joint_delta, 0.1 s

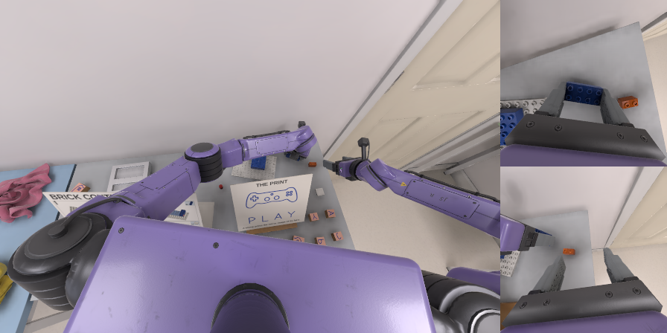R joints 98 79 48 124 26 37 46, 479 -285 105, 58 21 -79, 33 -94 0, 72. L joints 59 -11 95 51 22 82 29, 536 -133 33, 27 -7 -96, -24 -97 0, 62. Torso joints 794. Base. Head 8 64. Camera 112 8 729, 43 6 -90, 14 -99 0

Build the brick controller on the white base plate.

R500500500500499501500500 L541540499590495578543490 B500500500
